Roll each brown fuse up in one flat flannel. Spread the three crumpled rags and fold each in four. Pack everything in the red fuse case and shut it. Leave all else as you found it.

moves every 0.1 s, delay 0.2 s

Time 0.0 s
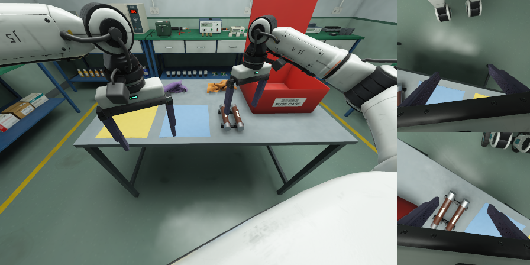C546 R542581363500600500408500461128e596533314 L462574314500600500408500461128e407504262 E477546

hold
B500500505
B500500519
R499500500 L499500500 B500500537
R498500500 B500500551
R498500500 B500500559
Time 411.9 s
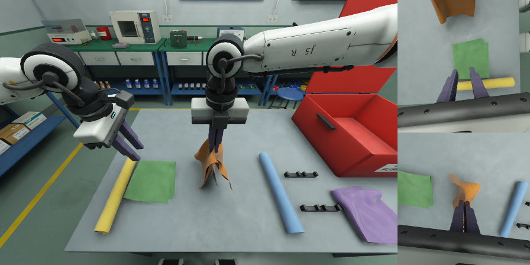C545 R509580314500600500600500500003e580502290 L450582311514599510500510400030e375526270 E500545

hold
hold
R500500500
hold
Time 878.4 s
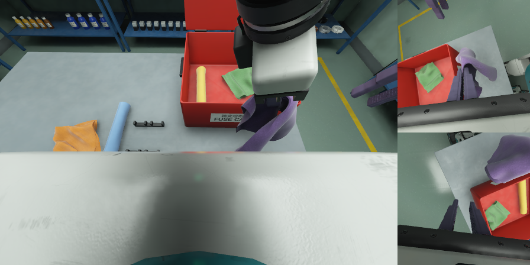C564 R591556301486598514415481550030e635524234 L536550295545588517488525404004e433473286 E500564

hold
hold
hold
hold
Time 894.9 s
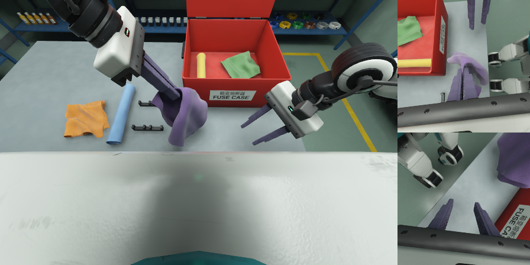C564 R540597297461592500453480586055e630529258 L483563312546589506514499401004e384494276 E500564

R500498501496506513500 L498482502494488503500
R500497502496506513500 L498482502493487503500
R499497502496506513500 L497483502492485503500
R500497502496506512500 L497483501492484503500
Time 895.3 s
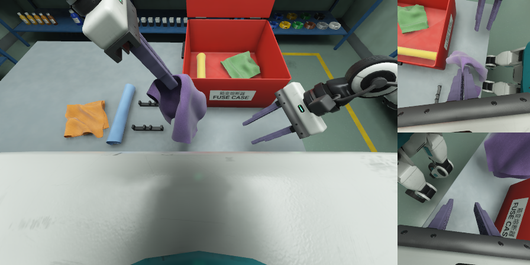C564 R539595298444583500466477591055e633530248 L482555313541591505533491406004e388487275 E500564

R500497502495506512497 L497483502492484503500
R499497502495506513500 L497484502493484503500
R499497502495505513500 L497485502493484503500e509486495
R500497501495505512500 L497486501493484503500e510486495
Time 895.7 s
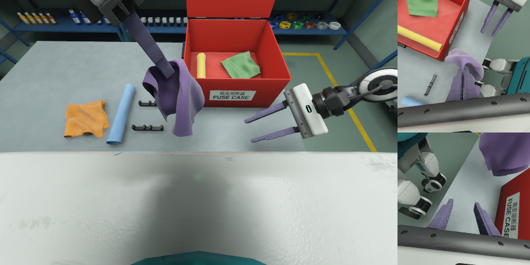C564 R539594299429570501479478595055e634530242 L480547314535594504556482419004e392482274 E500564

R500497501495504511500 L497486501493484503500e509488496
R500497502495504511500 L497487501494485503500e509489497
R500498502494504511500 L497489502494486503500e509490497
R500498502495503511500 L497490501495487503500
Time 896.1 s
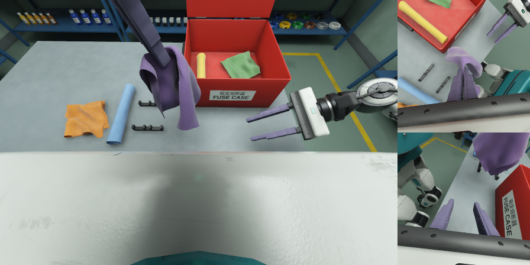C564 R539593300418557501489483598052e634531240 L479541314530595502574477437004e396477272 E500564

R499498502495503510500 L497490501496488502500
R499498501495503509500 L498491501497490502500
R499498501496502508500 L499493501497492502500
R500498501496502508500
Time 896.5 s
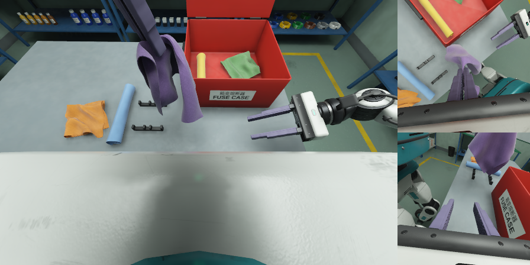C564 R539592300410543501496490599052e634532240 L478537315527596501585477453004e399473271 E500564

R500498501496501507500
R500499501497501506500 L499500500500500500500
R500499501497501505500
R500499500498501503500
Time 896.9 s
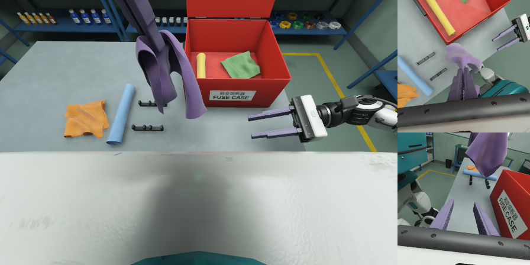C564 R539591301406533501499495600052e634534242 L478536315526597500587477457004e400472271 E500564

hold
hold
hold
hold
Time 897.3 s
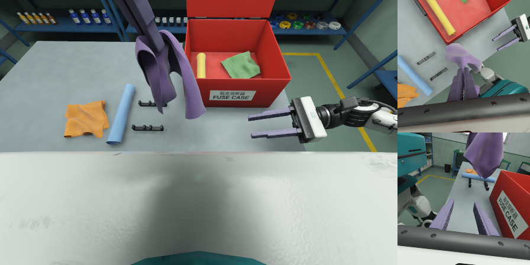C564 R539591301405531501500497600052e634534242 L478536315526597500587477457004e400472271 E500564

hold
hold
hold
hold
hold
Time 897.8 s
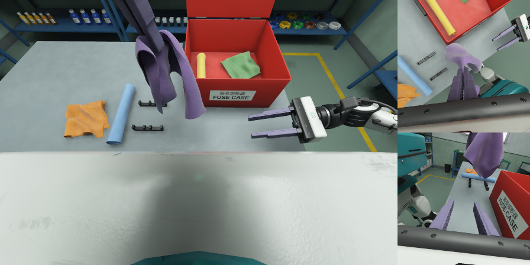C564 R539591301405531501500497600052e634534242 L478536315526597500587477457004e400472271 E500564

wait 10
R497496501500500503500 L500496498499495501500
R494491502500500505500 L499492497499491501500
R492488502500500507500 L499489496500488501500
R491487503500500508503 L498488495499487502500
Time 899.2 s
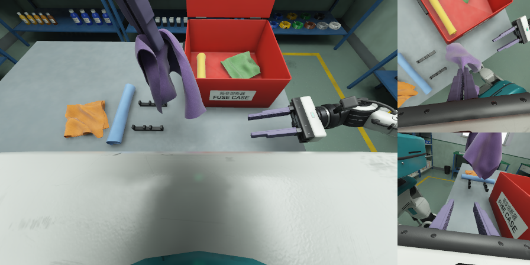C564 R538589301404527501500497600052e634534242 L477534314525597501590477463004e400471269 E500564

R491486503500500508500 L498487494499486502500
R491484504499500509500 L498487495499485502500e500496494
R490483503499500510500 L498486494499484502500e498500497
R489483504500500510500e497503509 L498485494500483502500e499499497
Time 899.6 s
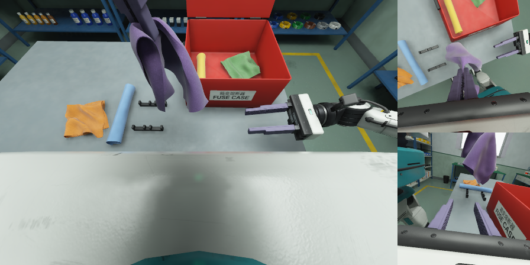C564 R534583303401515501501497600055e633536245 L477529312522597505596479483004e401468265 E500564

R489482504500500510500 L498484494500483501500e499498495
R489482504500500511500 L497484494500482501500e500497495
R488482504500500511503 L497484494500482501500e502496494
R488481505499500511500 L498483493500482501500e502497496
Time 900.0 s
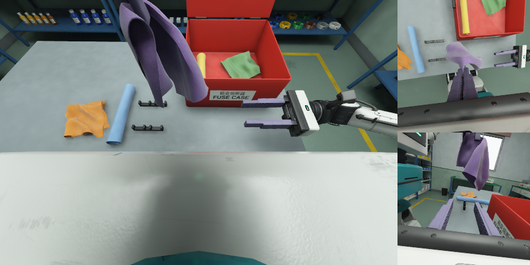C564 R529575304400499501501498600055e632538249 L475522309518598510598481510003e401467263 E500564

R488481504499500511500 L498483493500482501500e501498498
R489482504500500511504 L498484494500482501500e501498499
R489482504500500511500 L498485494501483500500e502498498
R489483504499500510500 L498485493501483500500e502497497
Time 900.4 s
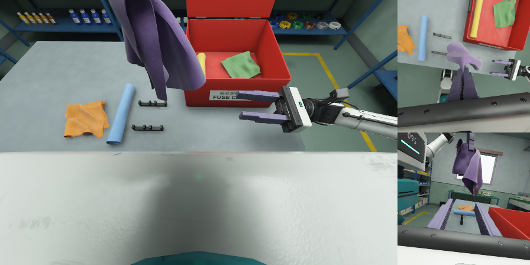C564 R524566306402482501501498600059e630542254 L475514306513598515591482536003e401466262 E500564

R489483504500500510500 L498485493501483500500e503495494
R490483503500501510503 L498486494501484500500
R491485503499501509500 L498487495501486500500e504495493
R492486503499500508500 L498487495501487499500e502498498
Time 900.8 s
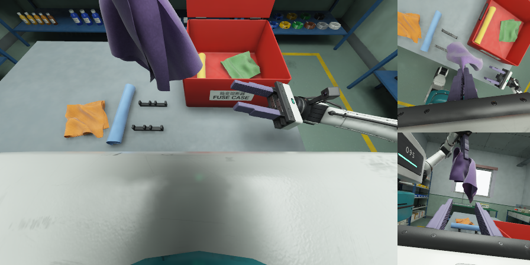C564 R519559308405467501501499600062e627546258 L474508303509598519579481558003e403464259 E500564

R492487503500500507500 L498489496501488499500e502497497
R493489503500500507500 L498491497501489500500e503496494
R494490502500500506500 L499492496501491500500e503497495
R495492502500500504503 L500493497501492499500e502499498
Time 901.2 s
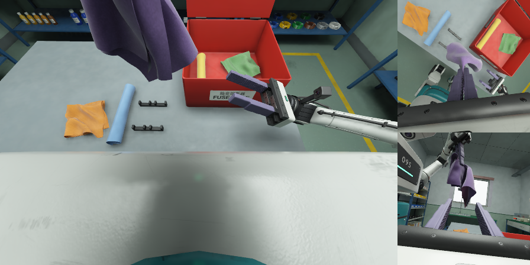C564 R515553309410457501501500600062e625550261 L473503301506597523567479571003e404462257 E500564

R497495501500500502500 L500496498e501499500
hold
R500500500 L500500500
R500501500500500500503
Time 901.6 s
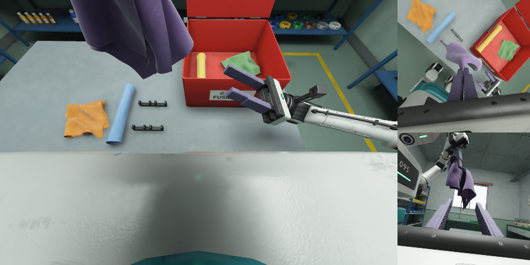C564 R514551310412453501501500600062e623551262 L473501300506597524561478576003e404462257 E500564

hold
hold
hold
hold
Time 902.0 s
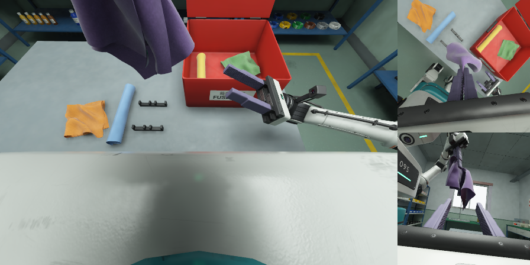C564 R514551310412453501501500600065e623551263 L473501301506597524561478576003e404462257 E500564

hold
E501497
E508481
E522452
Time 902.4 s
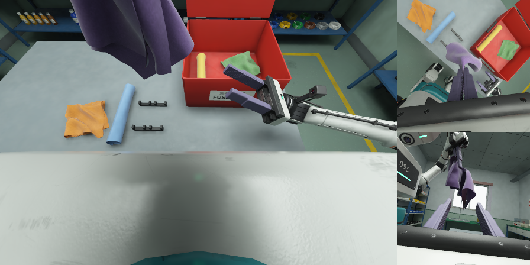C564 R514551310412453501501500600065e623551262 L473501301506597524562478576003e404462257 E500564

E535424
E541410
E537419
E525447
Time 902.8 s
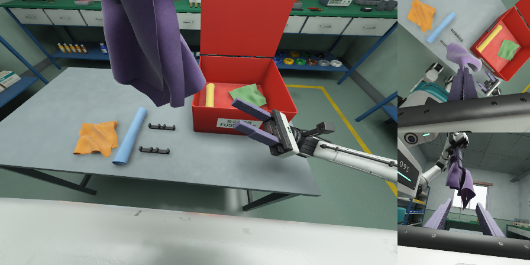C549 R523556302412453512514500599065e626556242 L481506298509597523570478568003e408467263 E507549

hold
hold
hold
hold
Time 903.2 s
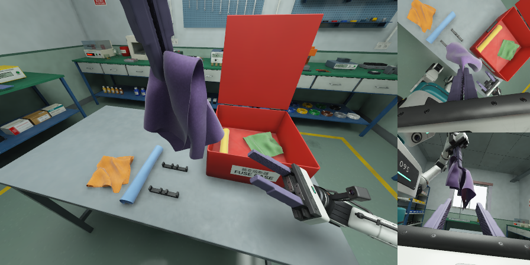C538 R529560297414453519522500598065e626560228 L487510296510597522576478561003e411471268 E512538

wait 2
R491500503500500503500
R482500506501500505500
R477500509501500506500
R476499510502500507500
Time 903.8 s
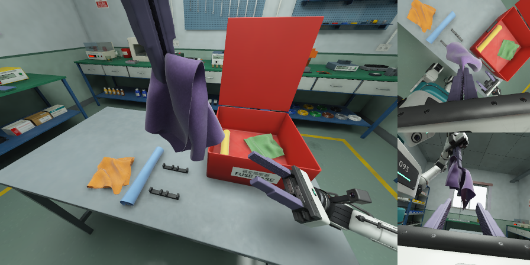C538 R527560298415451519522500598065e624564231 L487510296510597522576478561003e411471268 E512538

R474499510502500507500e481519523
R473500509501500506500e480518522
R473500508500500505500e480517518
R474499508500501503500e482514515
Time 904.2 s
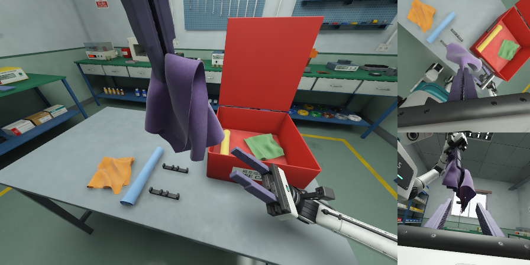C538 R516560302421442517522499598065e616572241 L487510296510597522576478561003e411471268 E512538

R475494507
R475489506500500500500
R475483505
R476479505
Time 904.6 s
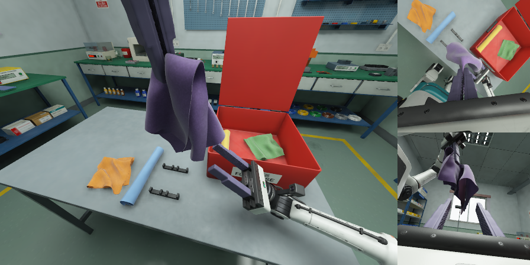C538 R504558305423438518522500598065e609577247 L487510296510597522576478561003e411471268 E512538

R479480505
R484483504e493497511
R491491502
R497497500
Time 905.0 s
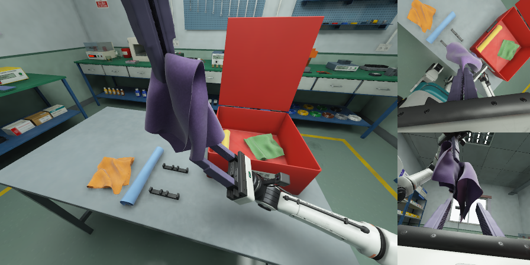C538 R494549308423438517522500598065e605577252 L487510296510597522576478561003e411471268 E512538

hold
hold
R499499500500500500487
R497497501500500500473
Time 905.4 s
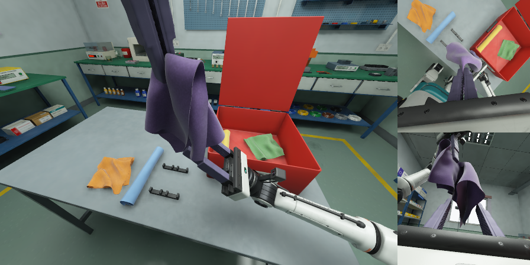C538 R493548308423438517522500598065e604577253 L487510296510597522576478561003e411471268 E512538

R497497501
hold
hold
R500500499500500500486
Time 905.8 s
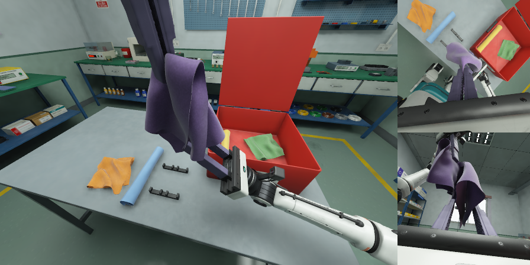C538 R492547308423439517522500598038e604577253 L487510296511597522576478561003e411471268 E512538

hold
hold
hold
R500500500500500500490
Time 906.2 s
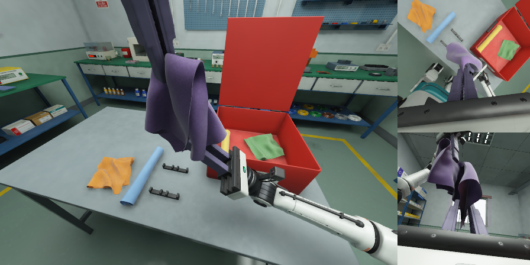C538 R492547308423438517522500598024e604577253 L487510296511597522576478561003e411471268 E512538

R500500500500500500490
R500500500500500500496
hold
hold
